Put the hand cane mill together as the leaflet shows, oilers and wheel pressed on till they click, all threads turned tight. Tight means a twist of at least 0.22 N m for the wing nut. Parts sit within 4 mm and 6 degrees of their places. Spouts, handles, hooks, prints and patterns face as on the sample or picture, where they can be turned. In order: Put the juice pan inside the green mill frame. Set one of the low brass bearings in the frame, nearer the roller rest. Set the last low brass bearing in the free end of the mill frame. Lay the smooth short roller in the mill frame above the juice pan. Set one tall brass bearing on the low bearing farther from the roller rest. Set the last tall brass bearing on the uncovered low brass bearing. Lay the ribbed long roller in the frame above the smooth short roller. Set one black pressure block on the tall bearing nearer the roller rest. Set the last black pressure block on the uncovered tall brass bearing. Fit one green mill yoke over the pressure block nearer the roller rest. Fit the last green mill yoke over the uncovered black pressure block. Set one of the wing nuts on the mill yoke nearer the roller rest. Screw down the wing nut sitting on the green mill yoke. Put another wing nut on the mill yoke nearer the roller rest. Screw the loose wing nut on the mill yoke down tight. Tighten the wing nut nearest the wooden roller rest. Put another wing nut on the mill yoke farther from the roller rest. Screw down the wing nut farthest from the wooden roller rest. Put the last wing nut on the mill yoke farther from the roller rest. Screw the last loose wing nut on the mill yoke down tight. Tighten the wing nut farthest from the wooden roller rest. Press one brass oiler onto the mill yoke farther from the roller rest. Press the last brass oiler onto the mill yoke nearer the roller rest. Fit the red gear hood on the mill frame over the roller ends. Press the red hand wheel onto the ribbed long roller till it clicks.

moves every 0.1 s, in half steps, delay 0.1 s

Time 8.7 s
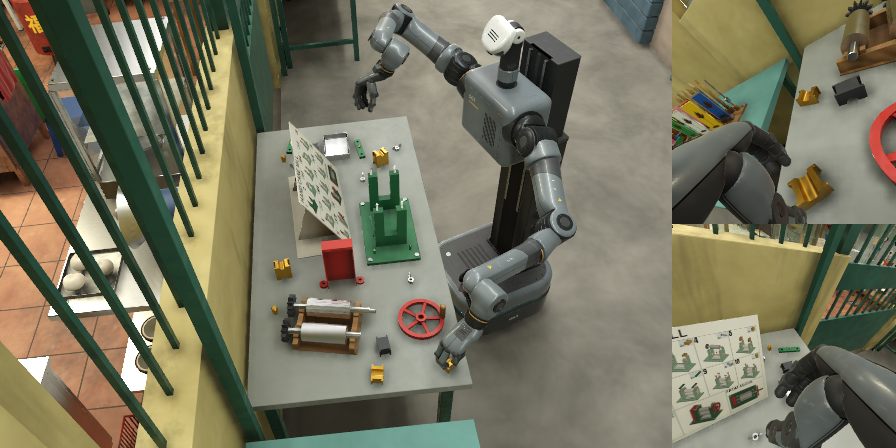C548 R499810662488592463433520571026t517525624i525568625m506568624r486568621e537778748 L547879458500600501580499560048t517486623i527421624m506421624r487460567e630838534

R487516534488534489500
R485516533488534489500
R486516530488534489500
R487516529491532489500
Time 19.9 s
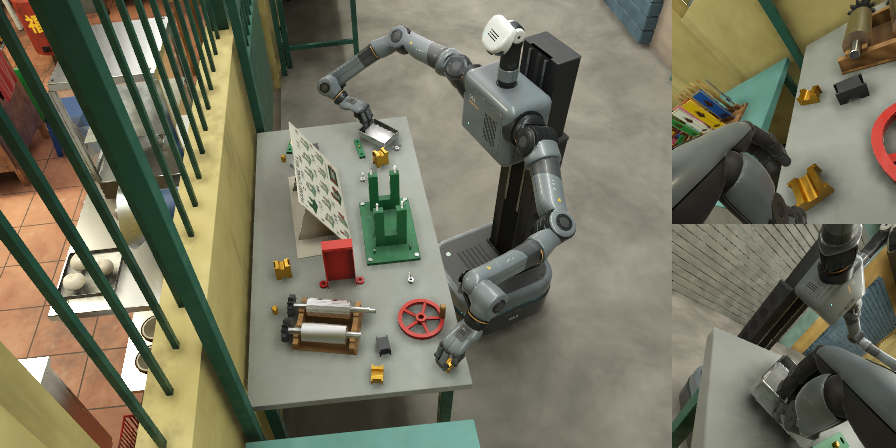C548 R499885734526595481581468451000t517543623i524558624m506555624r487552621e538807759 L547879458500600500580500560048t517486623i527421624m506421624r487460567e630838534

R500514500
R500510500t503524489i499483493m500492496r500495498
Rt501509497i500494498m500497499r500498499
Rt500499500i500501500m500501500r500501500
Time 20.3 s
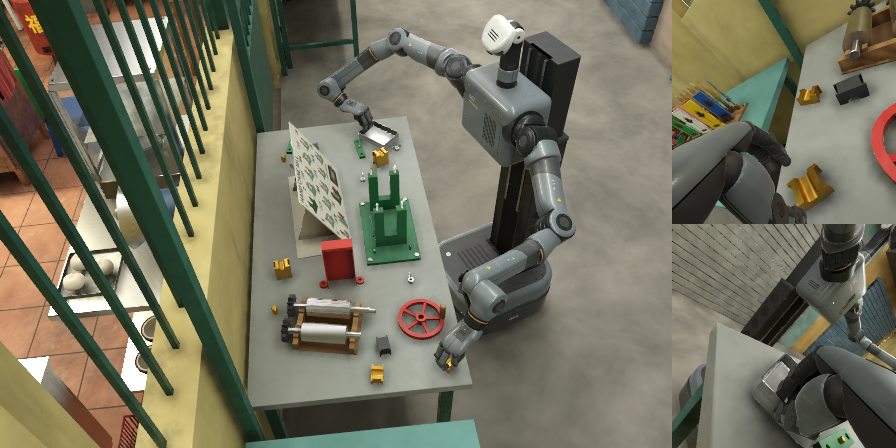C548 R499887734527594481581467452000t517542623i525558625m506555624r487552621e538808758 L547879458500600500580500560048t517486623i527421624m506421624r487460567e630838534

R500502500t500499500i500501500r500502500
Rt500499500i500502500m500502500r500502500
Rt500498500i500502500m500502500r500502500
Rt500493500i501505500m500506500r499507500
Rt500485500i501511500m500511500r499513500
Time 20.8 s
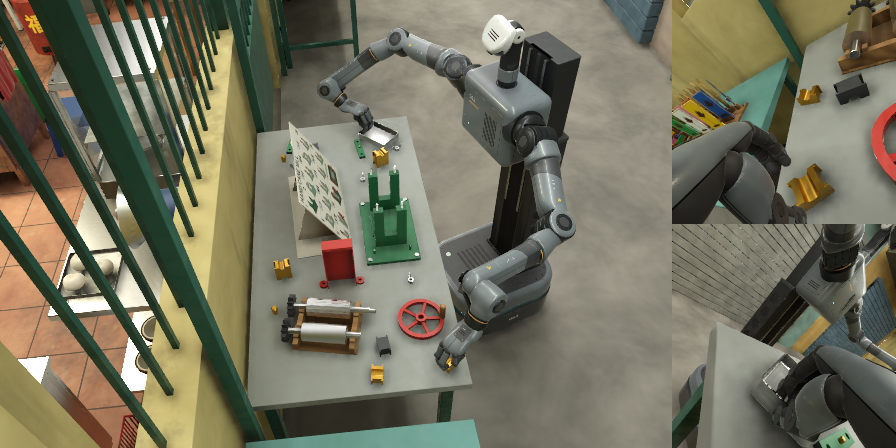C548 R499888734527594481581467452003t517540623i525561625m506557625r487554621e538808758 L547879458500600500580500560048t517486623i527421624m506421624r487460567e630838534

Rt500487500i501508500m500509500r499511500
Rt500492500i500503500r499508500
Ri500498500r500503500
Ri500498500
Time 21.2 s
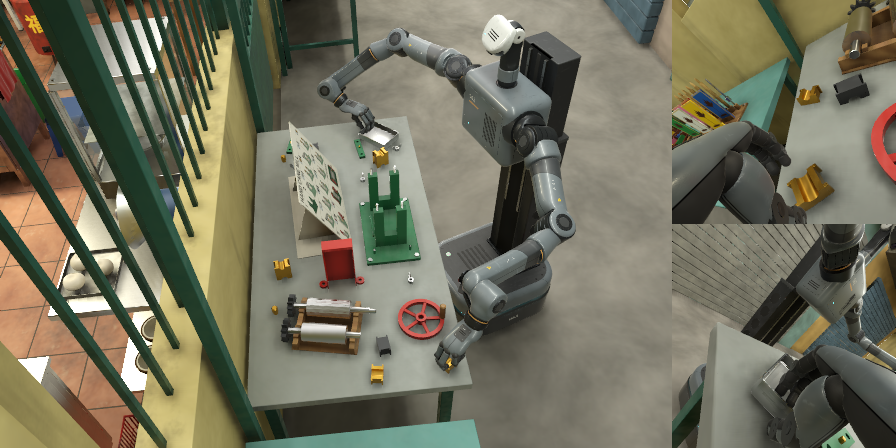C548 R499888734527594481581467452025t517527623i526570625m506567625r486567621e538808758 L547879458500600500580500560048t517486623i527421624m506421624r487460567e630838534

R501498502
R501492502t500498501
R500484500t500499500
R500470500
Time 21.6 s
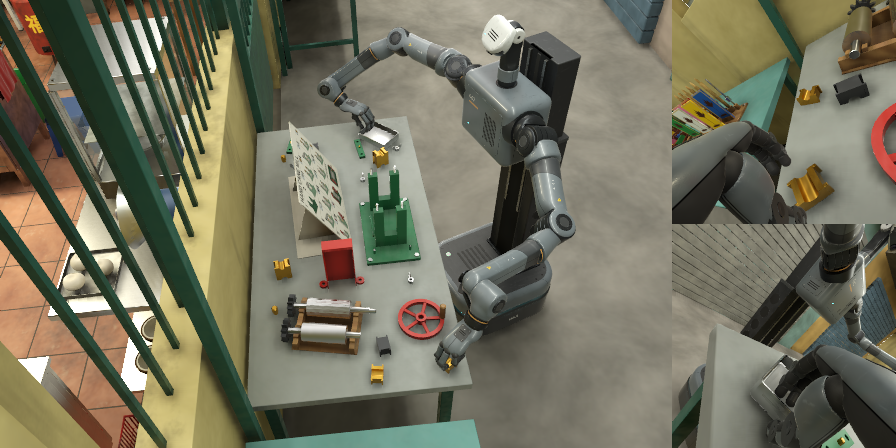C548 R499886734527594481581467452027t517525624i525568625m506568625r486568621e538807758 L547879458500600500580500560048t517486623i527421624m506421624r487460567e630838534

R499460498501498502500
R496456495501494504500
R492456491502490509500
R487464485503482513500
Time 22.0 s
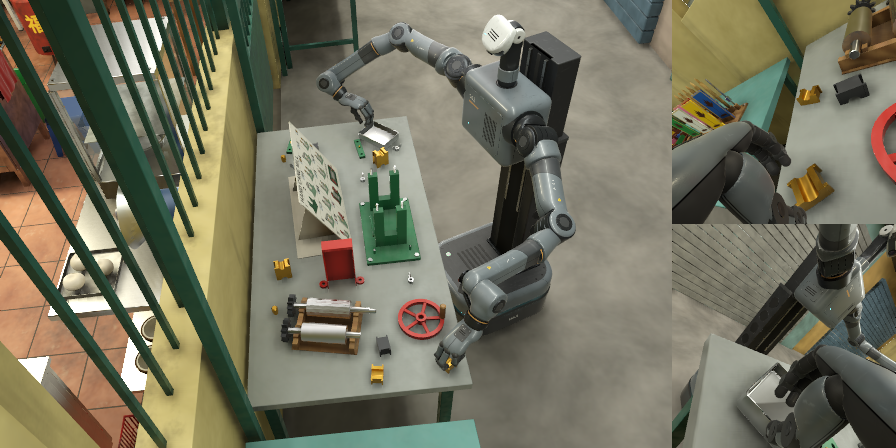C548 R498877733524596483584471455026t517525623i525568625m506568625r486568621e540803760 L547879458500600500580500560048t517486623i527421624m506421624r487460567e630838534

R482472481505476516500
R480480475504472517500
R477486472504470517500
R476490471504468517500
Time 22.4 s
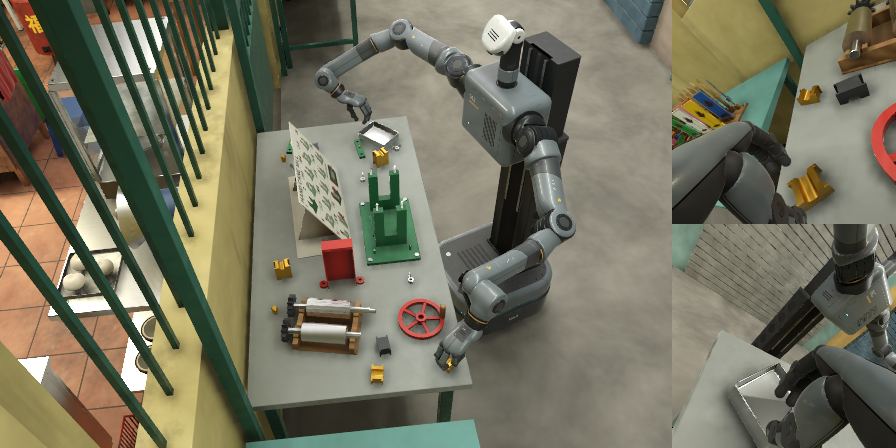C548 R494873729515598489594482470026t517525623i525568625m506568625r486568621e540801759 L547879458500600500580500560048t517486623i527421624m506421624r487460567e630838534

R476492471504468517500
R475496469503468516500
R477498469503466513500
R479500468505464512500e478494476
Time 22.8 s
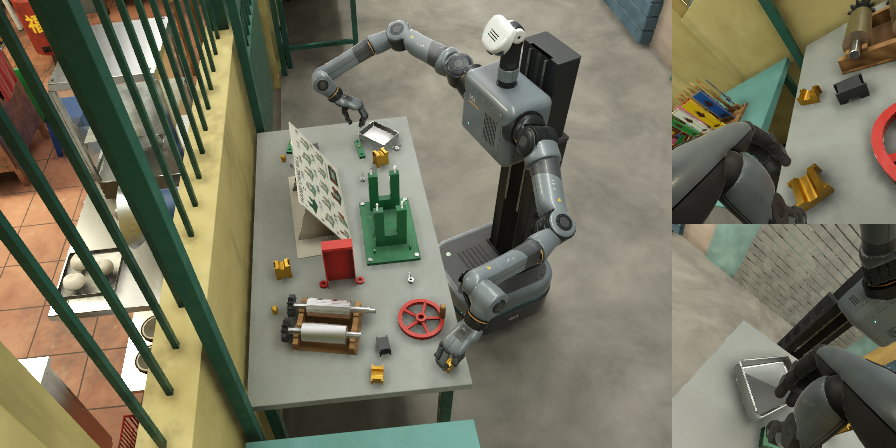C548 R488872722504600494600496497026t517525623i525568625m506568625r486568621e535800755 L547879458500600500580500560048t517486623i527421624m506421624r487460567e630838534

R482500468503466510500e477492475
R485502469502466509500
R490506469504464507500
R497508471505464503500 L500500500
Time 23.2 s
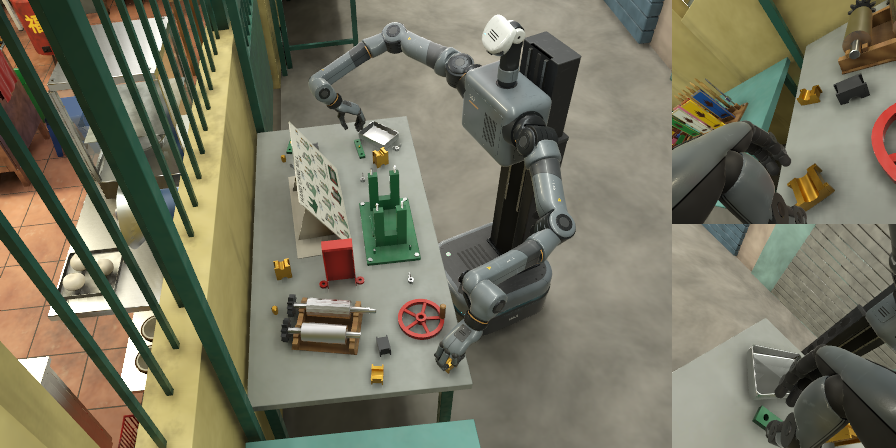C548 R484872715498600497597502524026t517525623i525568625m506568625r486568621e531799750 L547879458500600500580500560048t517486623i527421624m506421624r487460567e630838534

R505508475504464499500
R515510480506466495500
R521510485508466491500
R526510491508466488500
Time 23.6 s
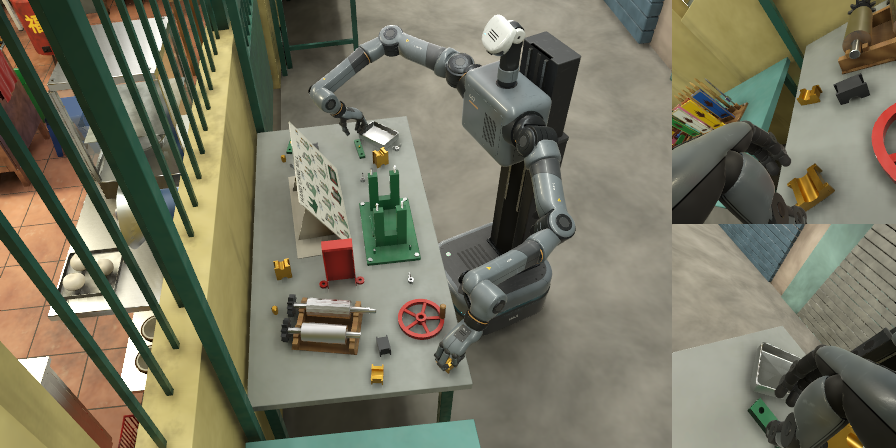C548 R486874711501600501589499546026t517525623i525568625m506568625r486568621e528799747 L547879458500600500580500560048t517486623i527421624m506421624r487460567e630838534

R529508494510468487500
R530506499511468486500
R530506502513468484500e489486480
R531506503513470484500e488472473
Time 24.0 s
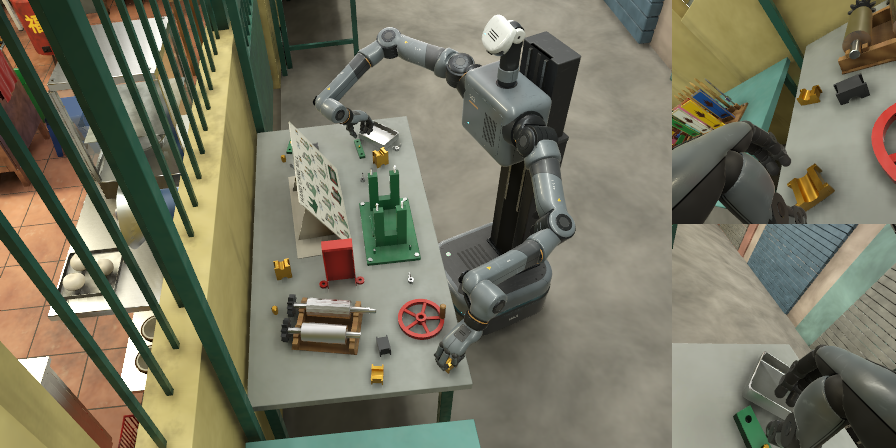C548 R493876711510599510574486566026t517525623i525568625m506568625r486568621e526800744 L547879458500600500580500560048t517486623i527421624m506421624r487460567e630838534

R531506503511470486500e490474475
R529506504511472486500e491478476
R527504504510476487500e491484479
R518504503508482491500e492488481
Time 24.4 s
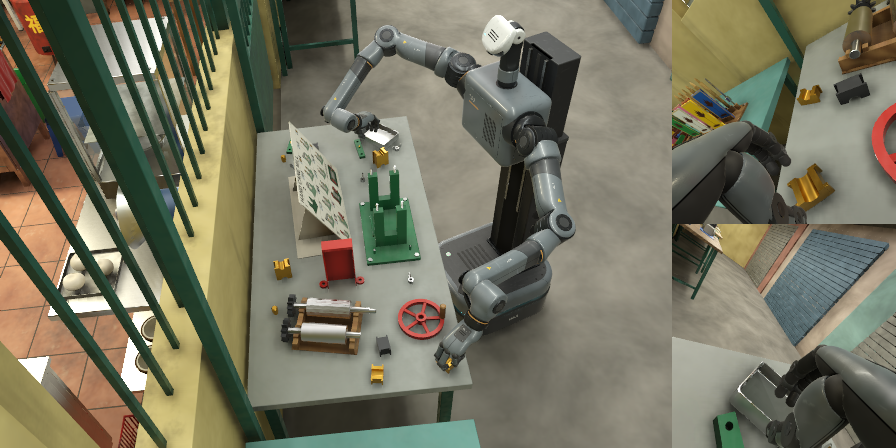C548 R500877712518596523553471579026t517525623i525568625m506568625r486568621e524794738 L547879458500600500580500560048t517486623i527421624m506421624r487460567e630838534

R513502503506490495500e495492488
R507500502503496497500e498496494
hold
R500500500
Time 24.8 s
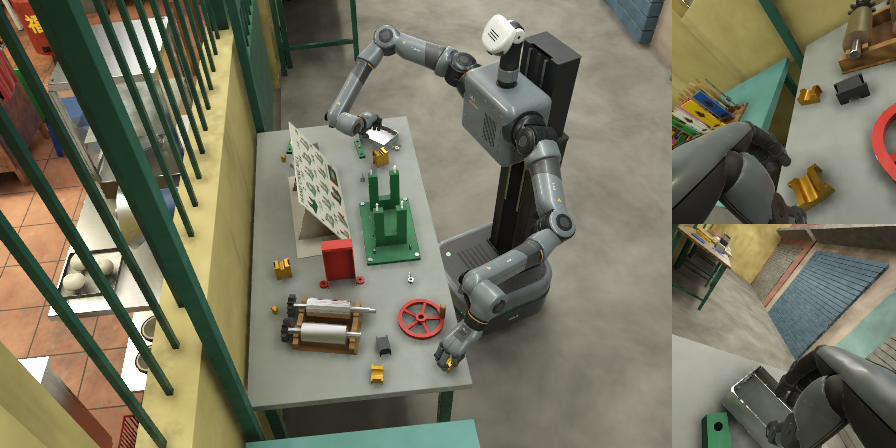C548 R502877713519595526549468581026t517525623i525568625m506568625r486568621e523792736 L547879458500600500580500560048t517486623i527421624m506421624r487460567e630838534

hold
R500502500
R500508500
R500516500
R501526502502502499500
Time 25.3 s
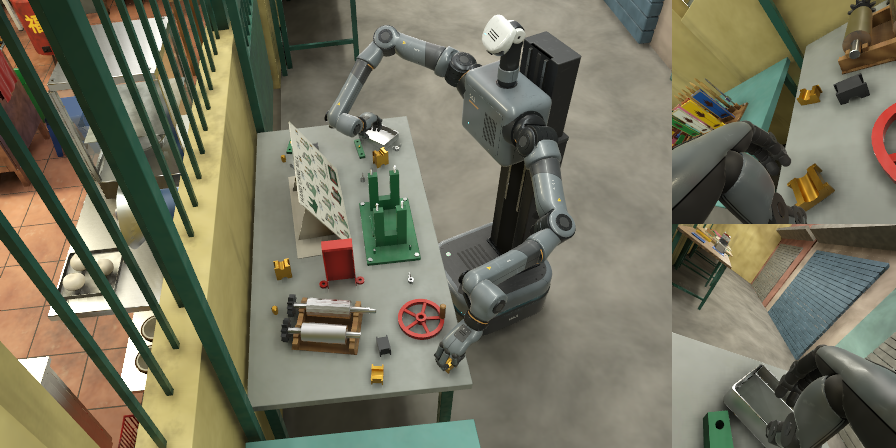C548 R502879713519595526549468581026t517525623i525568625m506568625r486568621e523793736 L547879458500600500580500560048t517486623i527421624m506421624r487460567e630838534

R500534503
R498534501500502500500
R500528500
R502520499
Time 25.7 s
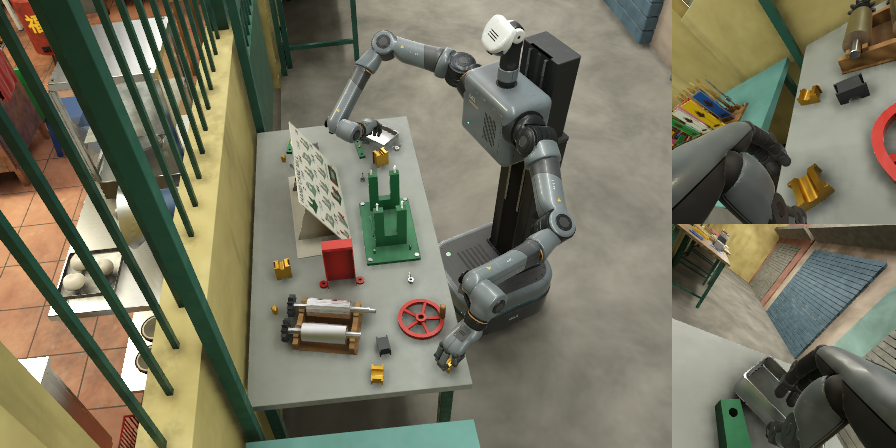C548 R502885713520594527550467580026t517525623i525568625m506568625r486568621e521796734 L547879458500600500580500560048t517486623i527421624m506421624r487460567e630838534

R500512500
hold
hold
R501500502t500502500i500497500m500497500r500497500
Rt500504500i500495500m500495500r500495500
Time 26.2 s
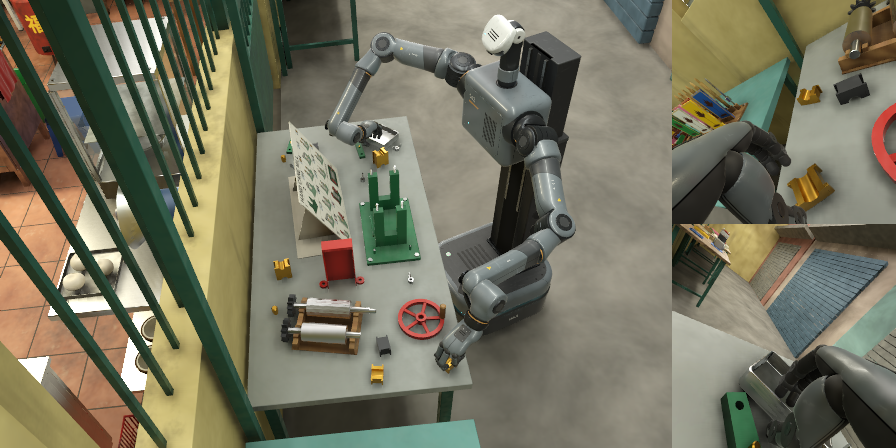C548 R502888713520594526550467580025t517525623i525567625m506567625r486568621e520798733 L547879458500600500580500560048t517486623i527421624m506421624r487460567e630838534

R500500500i500495500m500495500
Rt500504500i499495500m500495500r500495500
Rt500503500i499495500m500495500r500495500
Rt500503500i499495500m500495500r500495500
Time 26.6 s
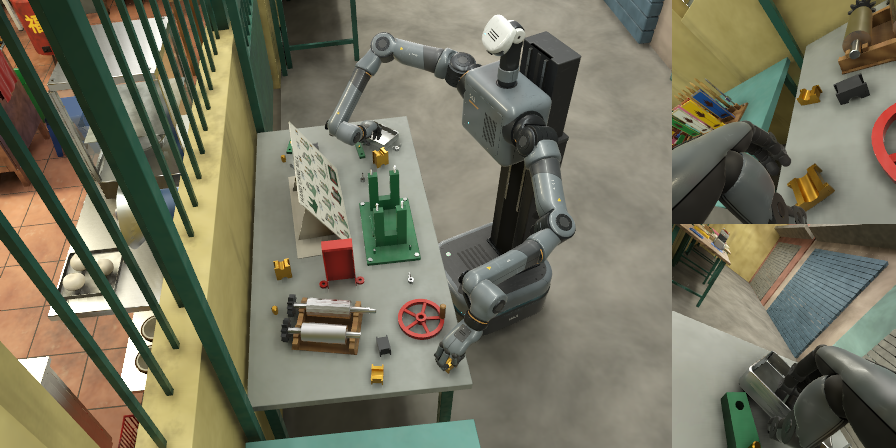C548 R502888713520594526550467580014t517530623i525561625m506560625r486561621e520798733 L547879458500600500580500560048t517486623i527421624m506421624r487460567e630838534

Rt500503500i499494500m500495500r500495500
Rt500504500i499494500m500495500r500495500
Ri499494500m500495500r500495500
Rt500504500i500499499m500495500r500495500
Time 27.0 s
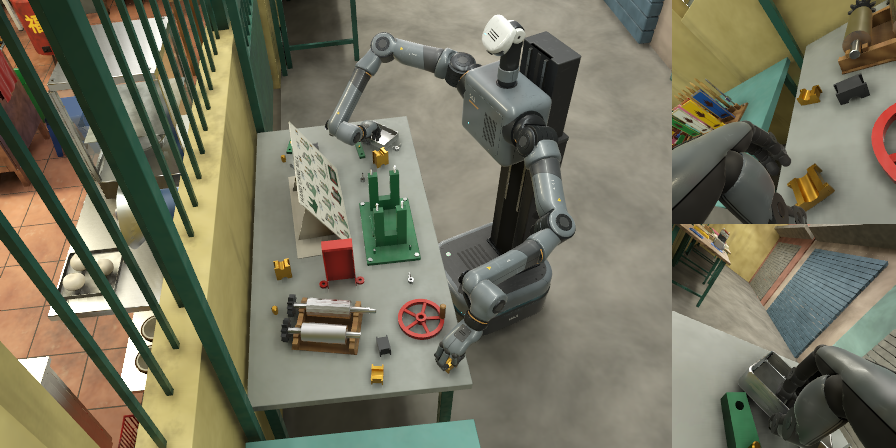C548 R502888713520594526550467580004t517534623i524555625m506554625r487555621e520798733 L547879458500600500580500560048t517486623i527421624m506421624r487460567e630838534

Rt500504500
Rt500506498i499494498m500498499r500495500
Rt502519493i499484495m500495497r500495500
Rt504530485i498477490m500491494
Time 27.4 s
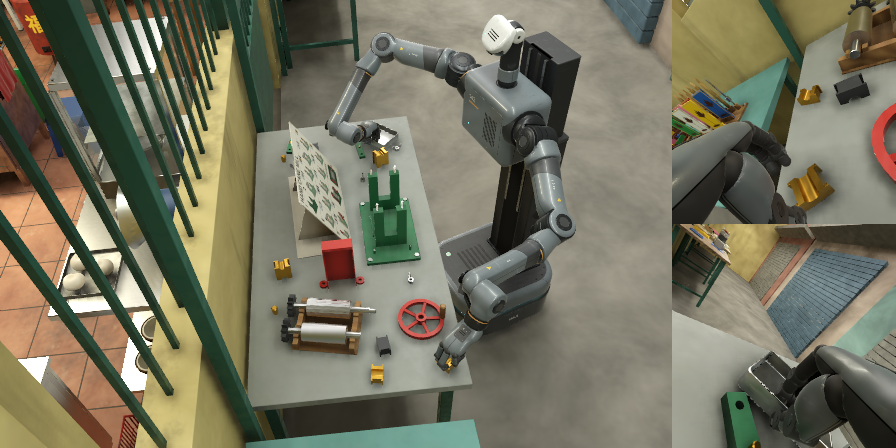C548 R502888713520594526550467580000t517536623i524554625m506552625r487550621e520798733 L547879458500600500580500560048t517486623i527421624m506421624r487460567e630838534

Rt505534482i498477488m500490494r500494497
R500494500t505534482i498476488m500490494r501493496
R502484499500496500500
R501470494500490500500
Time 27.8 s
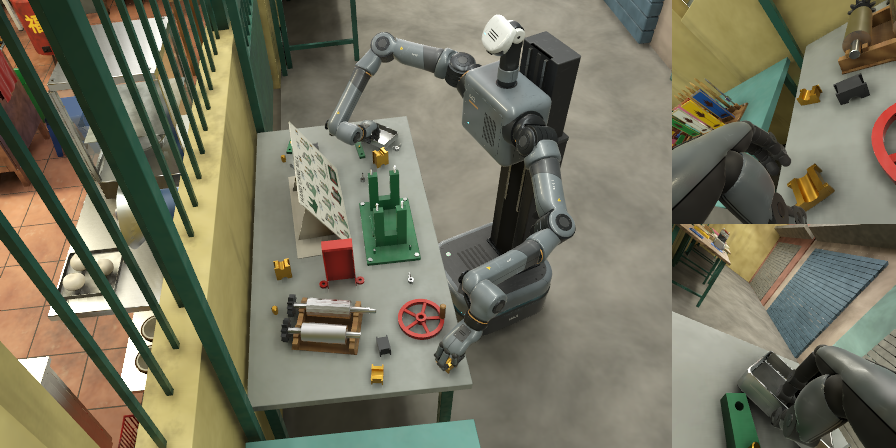C548 R502887713520594526550467580000t517538622i524552625m506550624r487548621e521798733 L547879458500600500580500560048t517486623i527421624m506421624r487460567e630838534

R501456489500484500500m500490495r500495498
R503440482500476500500
R505430475502470499500e511452494
R506426467502466499500e509444482
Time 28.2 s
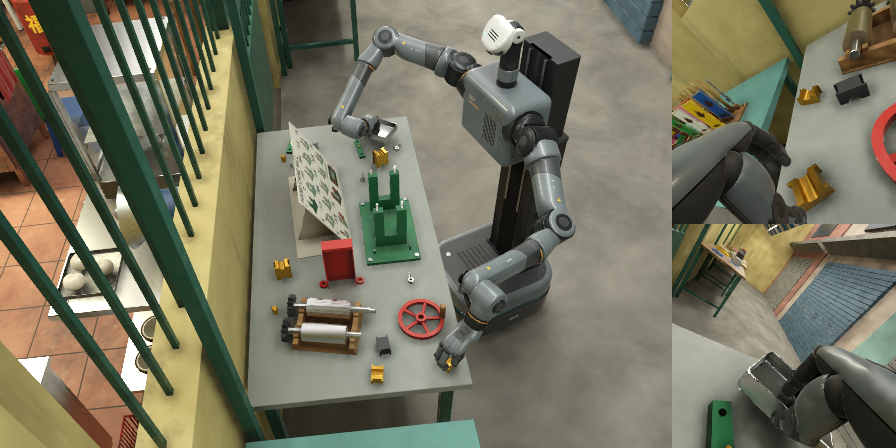C548 R502874709515595529535468588000t517538623i524552625m506550624r487548621e523789734 L547879458500600500580500560048t517486623i527421624m506421624r487460567e630838534

R507428461502464499500e509448482
R507432455500464500500e509448477
R509436451500464500500e510448471
R511440447502464499500e511446463
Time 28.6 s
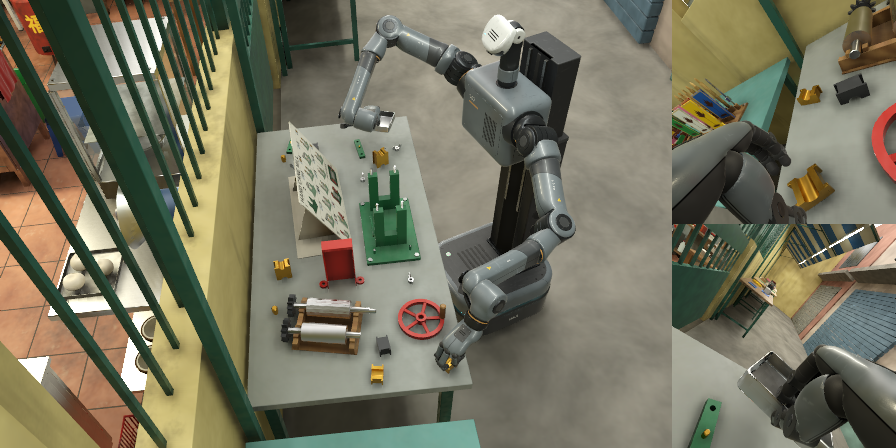C548 R504860700506595532509468594000t517538623i524552625m506550624r487548621e525778730 L547879458500600500580500560048t517486623i527421624m506421624r487460567e630838534

R514442445502464499500m500491495r500494497e512446461
R514446442502464499500e515446459
R515448439500464500500e519448456
R515452436500464500500e523446453
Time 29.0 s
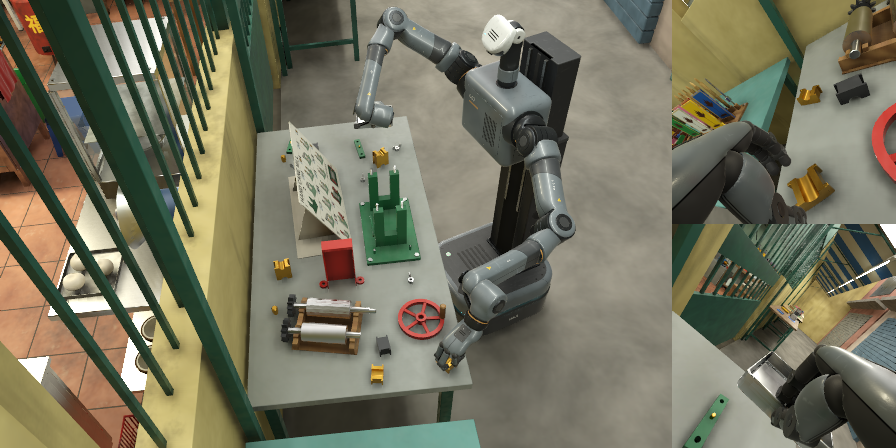C548 R506848687497595533483467593000t517538623i524552625m506550624r487548621e529766721 L547879458500600500580500560048t517486623i527421624m506421624r487460567e630838534

R516454435500464500500e524452454
R516456435502464499500e525458458
R515458433502464499500e530456458
R517460432500464500500e530460460
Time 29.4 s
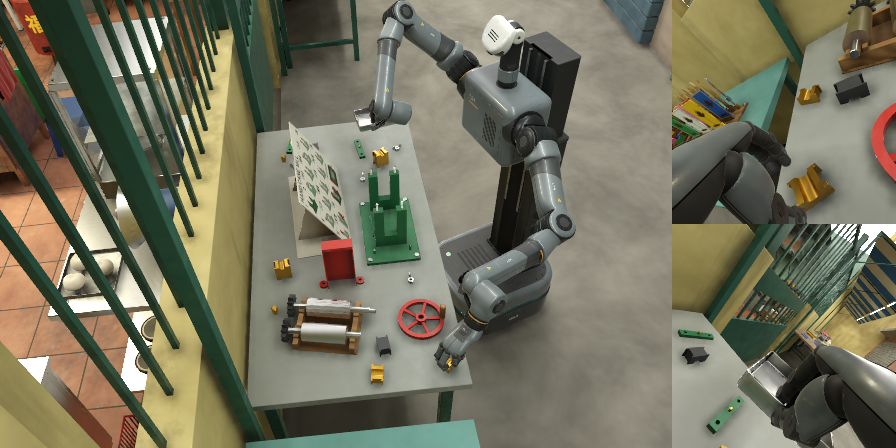C548 R509838673489594531458467585000t517538623i524552625m506550624r487548621e534756711 L547879458500600500580500560048t517486623i527421624m506421624r487460567e630838534

R518464431500464500500e525470464
R518466431500462500500e532466463
R517468429500462500500e536466465
R517470429500464500500e530476470
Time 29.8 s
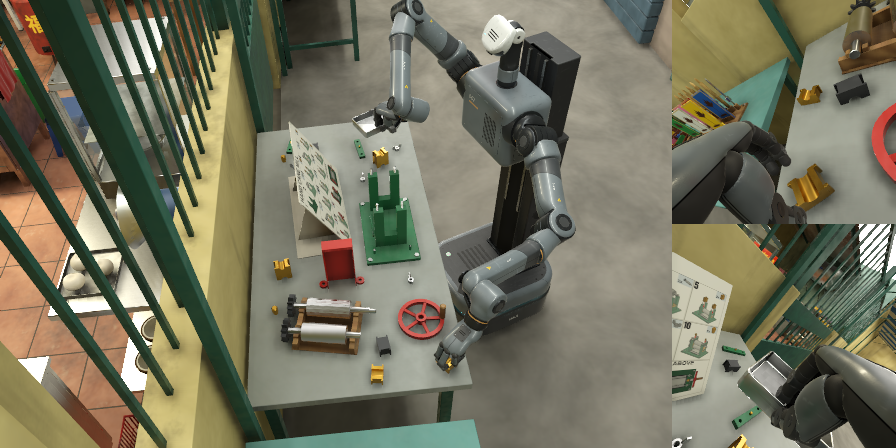C548 R513831658481594527436467570000t517538623i524552625m506550624r487548621e541749702 L547879458500600500580500560048t517486623i527421624m506421624r487460567e630838534

R517472429500464500500e521486475
R516474428500464500500e517488476
R517476426498464501500e514490476
R517478426497464500500e514492479
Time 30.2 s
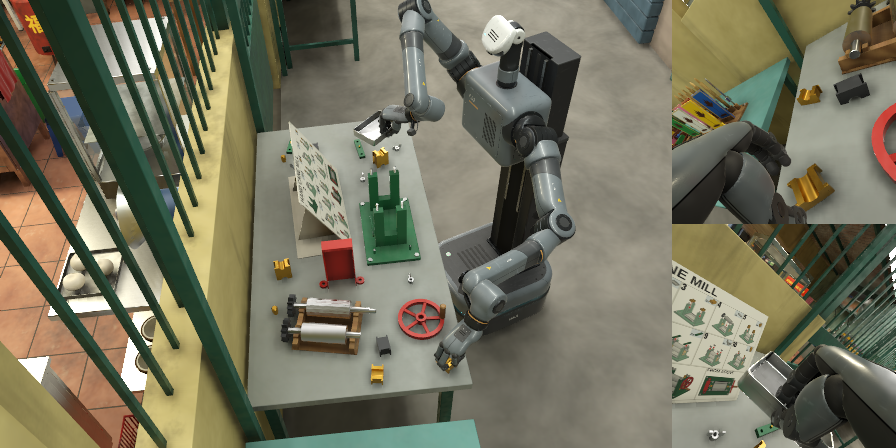C548 R516826641474594520420467550000t517538623i524552625m506550624r487548621e545746697 L547879458500600500580500560048t517486623i527421624m506421624r487460567e630838534

R519480428500464500500
R517482426500464500500
R519486425500462500500
R519490425498462501500
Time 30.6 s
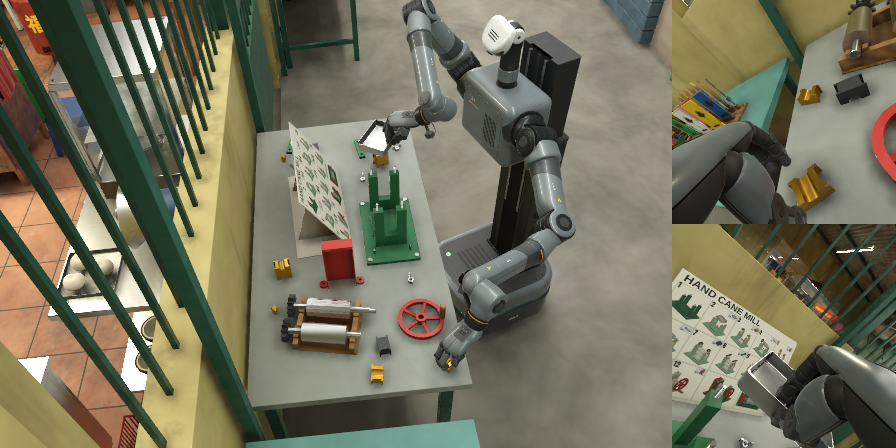C548 R519822627471595514410468529000t517538623i524552625m506550624r487548621e547746693 L547879458500600500580500560048t517486623i527421624m506421624r487460567e630838534

R516494425498464501500
R514500426500464500500
R516506428500464500500
R512518433498464501500
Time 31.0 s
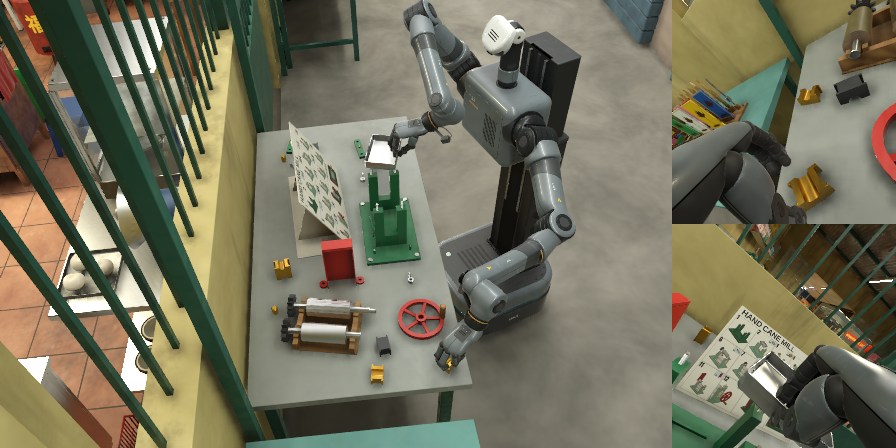C548 R523822608468595504405468500000t517538623i524552625m506550624r487548621e547747686 L547879458500600500580500560048t517486623i527421624m506421624r487460567e630838534

R510528440498466501500
R507534455499472498500
R503534469497478500500
R500528484498486501500
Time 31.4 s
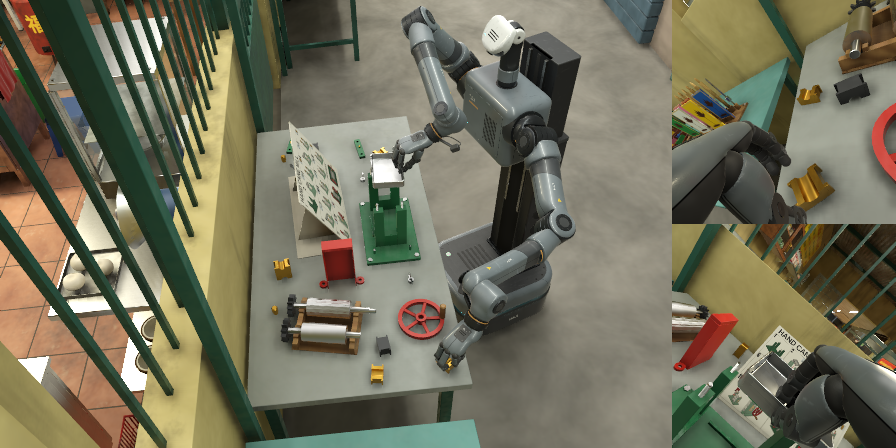C548 R525828598468595497407468481000t517538623i524552625m506550624r487548621e546749682 L547879458500600500580500560048t517486623i527421624m506421624r487460567e630838534

R501520494
R502510499500498500500
hold
hold
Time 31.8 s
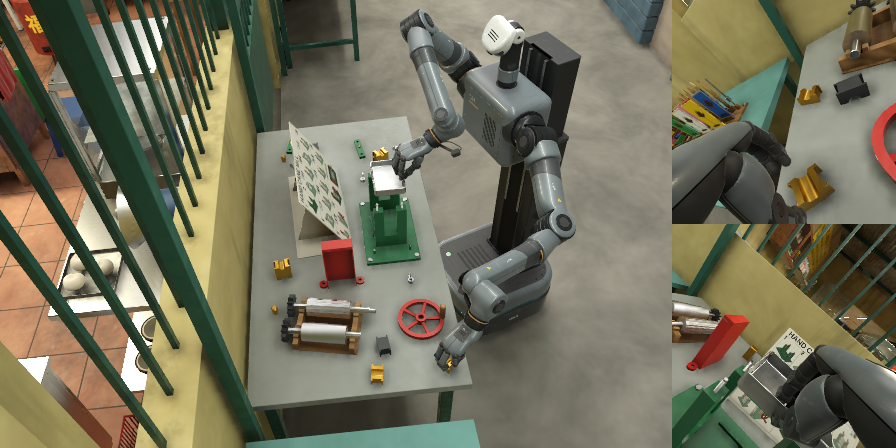C548 R525832596468595496408468477000t517538623i524552625m506550624r487548621e544751680 L547879458500600501580500560048t517486623i527421624m506421624r487460567e630838534

R500498503
hold
R498502501498500501500
R498510501
R497524503497500500500
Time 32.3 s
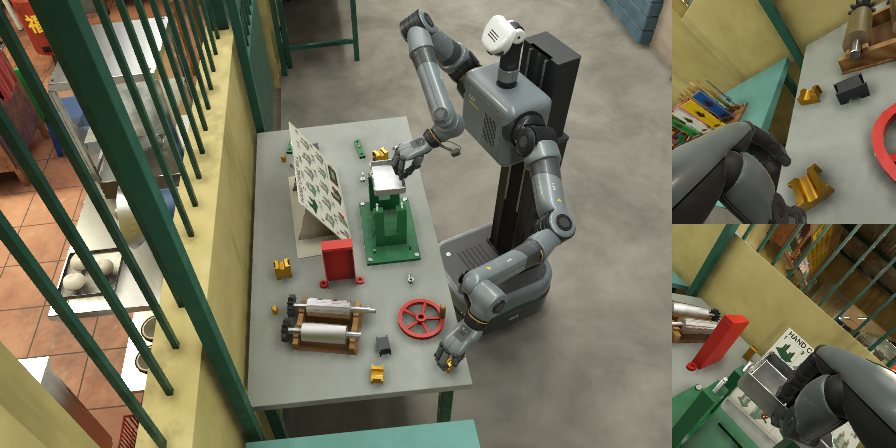C548 R525832596468595495408468477000t517538623i524552625m506550624r487548621e544751680 L547879458500600500580500560048t517486623i527421624m506421624r487460567e630838534

R497540503494500499500
R497558503
R497572503497500500500
R498582501499500498500
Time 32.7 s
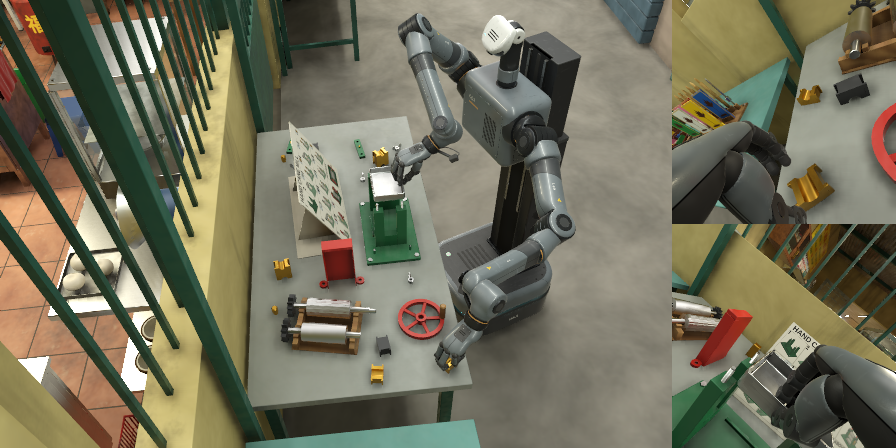C548 R524843597469595492408468478000t517538623i524552625m506550624r487548621e542756675 L547879458500600500580500560048t517486623i527421624m506421624r487460567e630838534

R498586501500500497500
R500586500499500496500
R500586500
R500584500500500497500
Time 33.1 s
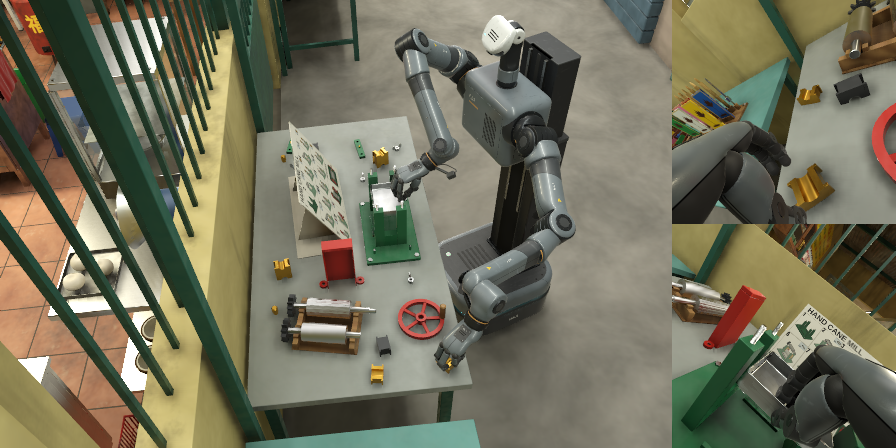C548 R524862597471595492407470478000t517538623i524552625m506550624r487548621e538765667 L547879458500600500580500560048t517486623i527421624m506421624r487460567e630838534

R500580500500500497500t506533483i498475488m500492496r501493496
R501568502500500497500
R500550500
R500532500
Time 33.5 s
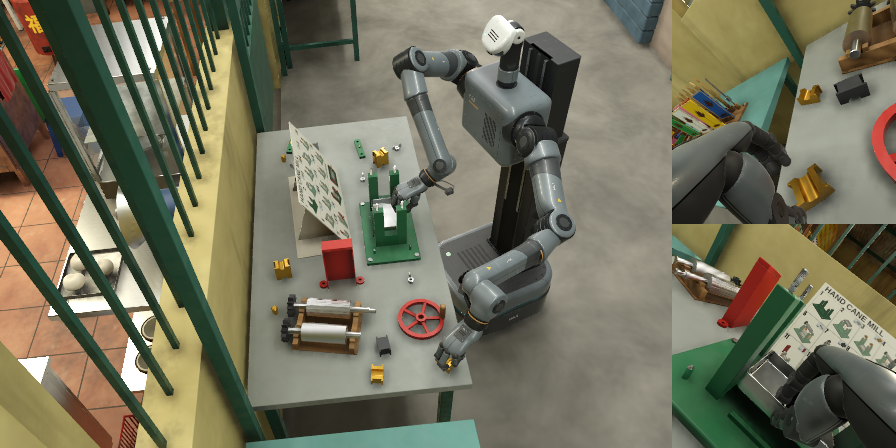C548 R524878597474596493406473478000t517537623i524551625m506549624r487547620e537775660 L547879458500600500580500560048t517486623i527421624m506421624r487460567e630838534

R498520501t506534482m500493496r500495497
R497512503
R497508500500500503500
R500506500499500506500
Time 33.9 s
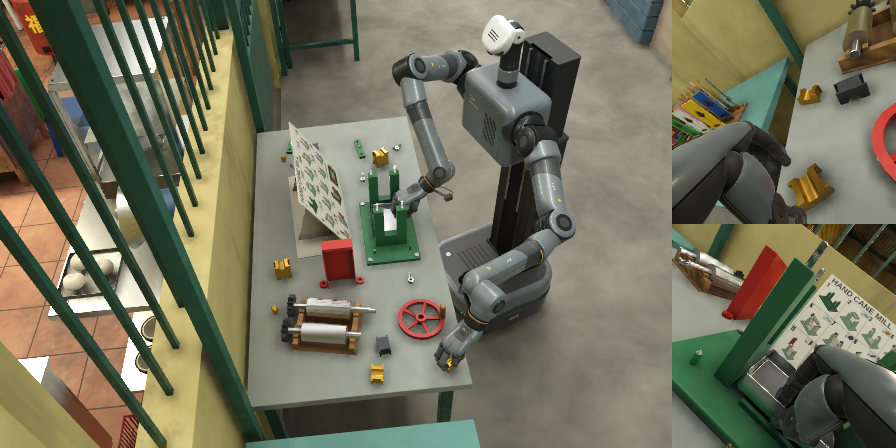C548 R524883597473596492406472478000t517537623i524551625m506549624r487547620e536777659 L547879458500600500580500560048t517486623i527421624m506421624r487460567e630838534

R501504502
R501502502
hold
hold
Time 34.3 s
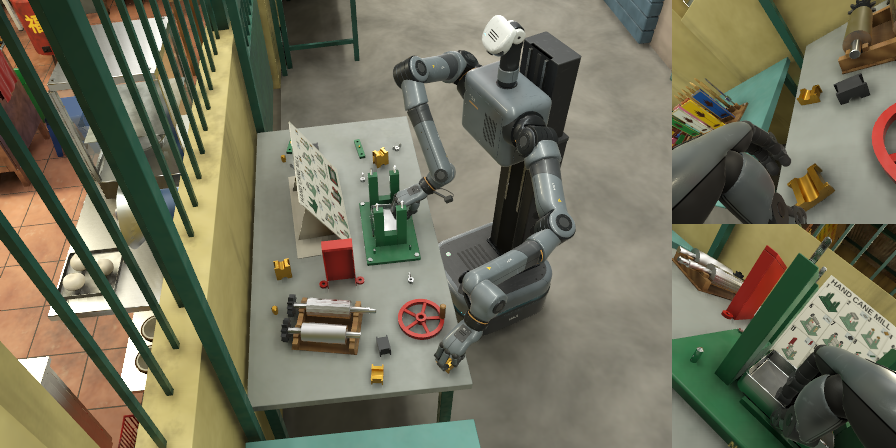C548 R523884597471595492407470479000t517537623i524551625m506549624r487547620e537778658 L547879458500600500580500560048t517486623i527421624m506421624r487460567e630838534

Rt505533483i498477488m500494496r500496498 L498508501
Rt505531485m500494497 L496516501
Ri498478489 L494528499497502500500
Rt505530485m500494497 L494534499
